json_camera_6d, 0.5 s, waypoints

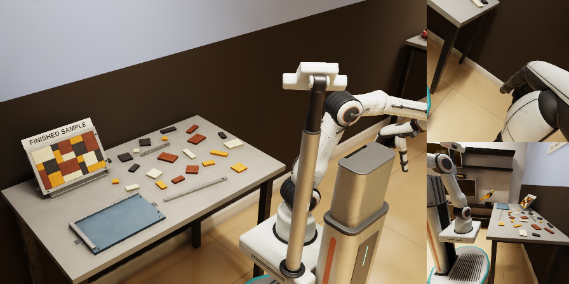R 709 71 1932, -1 86 51, -66 -39 64, 97, tips 21 -16 175, 22 143 178, 9 62 106, -14 57 94, -30 56 85. Base. Camera 1982, 2 -86 -52
{"arm": {"position": [0.709, 0.071, 1.932], "rotation": [-0.752, 0.328, -0.572, -0.659, -0.393, 0.641], "gripper": 0.097, "thumb": [0.021, -0.016, 0.175], "index": [0.022, 0.143, 0.178], "middle": [0.009, 0.062, 0.106], "ring": [-0.014, 0.057, 0.094], "little": [-0.030, 0.056, 0.085]}, "base": [0.000, 0.000, 0.000]}

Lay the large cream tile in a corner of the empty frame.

{"arm": {"position": [0.681, 0.068, 1.942], "rotation": [-0.758, 0.322, -0.567, -0.652, -0.397, 0.646], "gripper": 0.080, "thumb": [0.021, -0.002, 0.177], "index": [0.022, 0.133, 0.178], "middle": [0.009, 0.062, 0.106], "ring": [-0.014, 0.057, 0.094], "little": [-0.030, 0.056, 0.085]}, "base": [0.000, 0.000, 0.000]}
